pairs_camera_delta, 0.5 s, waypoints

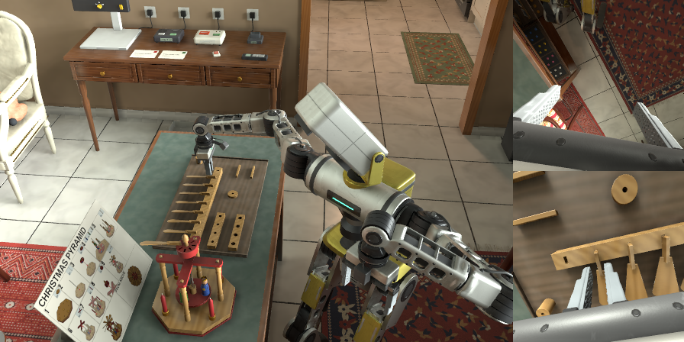R -189 -3 2046, 8 80 59, -15 60 -79, 19. L 257 287 1188, 2 80 60, 69 43 -59, 110. Base. Camera 2097, -2 -80 -60

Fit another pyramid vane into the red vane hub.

R: position x=+3 y=+21 z=+15 rotation rx=+0.1 ry=+0.0 rz=+0.1 | base forward=+0 left=+0 turn_left=+0.0
